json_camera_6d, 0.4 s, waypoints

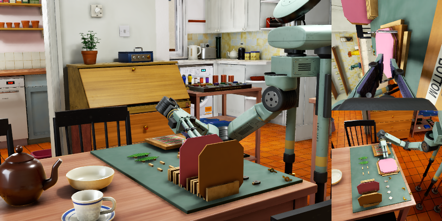R 115 113 1614, 47 54 -70, -21 84 51, 16. Base. Camera 1199, -2 -99 -16
{"arm": {"position": [0.115, 0.113, 1.614], "rotation": [-0.857, 0.094, -0.507, -0.208, 0.837, 0.506], "gripper": 0.016}, "base": [0.000, 0.000, 0.000]}

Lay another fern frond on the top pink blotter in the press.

{"arm": {"position": [0.111, 0.112, 1.620], "rotation": [-0.857, 0.093, -0.507, -0.209, 0.836, 0.508], "gripper": 0.016}, "base": [0.000, 0.000, 0.000]}
